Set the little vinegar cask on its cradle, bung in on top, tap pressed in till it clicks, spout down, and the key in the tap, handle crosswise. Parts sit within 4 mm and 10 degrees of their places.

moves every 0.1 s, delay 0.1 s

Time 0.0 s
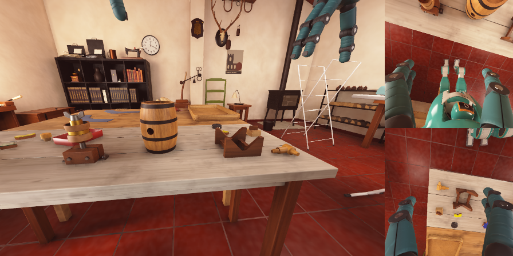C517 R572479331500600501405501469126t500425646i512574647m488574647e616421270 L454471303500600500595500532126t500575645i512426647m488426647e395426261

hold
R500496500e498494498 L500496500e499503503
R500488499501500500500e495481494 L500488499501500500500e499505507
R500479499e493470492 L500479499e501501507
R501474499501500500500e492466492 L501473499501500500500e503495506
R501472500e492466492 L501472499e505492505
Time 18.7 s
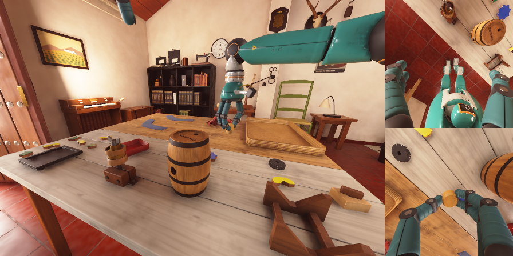C517 R534530364501600502413502450021t500481644i512519646m488520646e589477312 L455475301500600500595500532126t500586639i512416640m488416640e398444262

B468464481
B469465482
B471467482
Rt500529486m500473487 B473470483
B476472485
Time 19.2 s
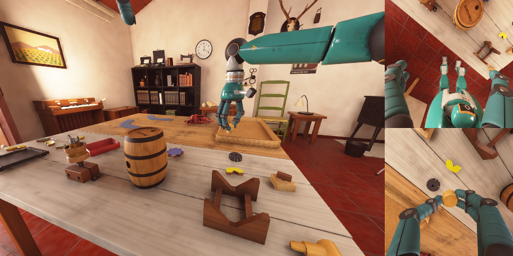C517 R534530364501600502413502450021t500481644i512519646m488520646e588477312 L455475301500600500595500532126t500586639i512416640m488416640e398444262

B479475487
B482479489
B485484491
B489488494
B494493496
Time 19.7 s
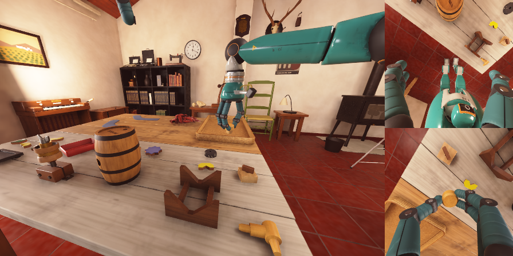C517 R534530364501600502413502450021t500481644i512519646m488520646e589477312 L455475301500600500595500532126t500586639i512416640m488416640e398444262

hold
hold
hold
hold
hold
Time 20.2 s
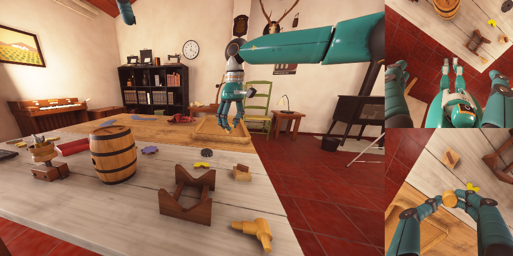C517 R534529364501600502413502450021t500481644i512519646m488520646e589477312 L455475301500600500595500532126t500586639i512416640m488416640e398444262

hold
hold
L498501501
L492507504499496497500e492501494
L484514507497492494500e484502487
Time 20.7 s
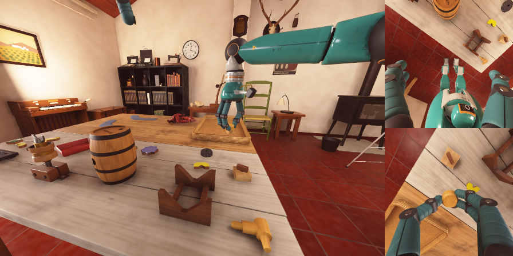C517 R534529364501600502413502450021t500481644i512519646m488520646e588477312 L455475301501600500595499532126t500586639i512416640m488416640e397444261

L476521511496489491500e480503483
L472524514496486490500e479507482
L471527514496485489500e480515485
L471526514496486489500
L471526514496486489500
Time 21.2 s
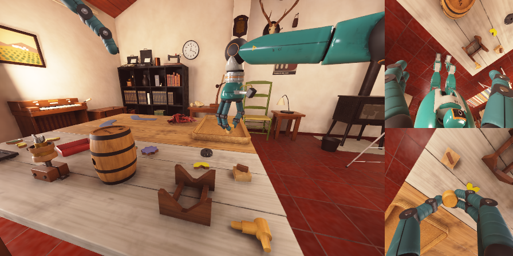C517 R534530364501600502413502450021t500481644i512519646m488520646e588477312 L443486307517598495585488552126t500586639i512416640m488416640e388448254

L472525514496485489500
L473525514496485489500
L474525514496486489500
L475525514496486489500
L476525514496485490500
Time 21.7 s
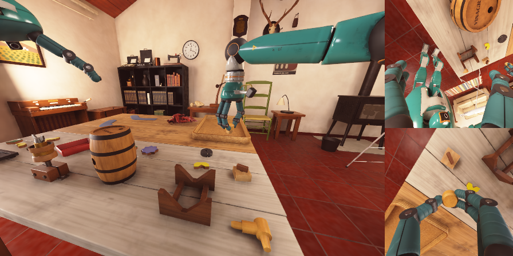C517 R534529364501600502413502450021t500481644i512519646m488520646e588477312 L427501315541591495561477575126t500586639i512416640m488416640e380461248

L477525513496486490500
L478524513496486489500
L480524513496485489500
L482523513496486489500
L483523513496486489500
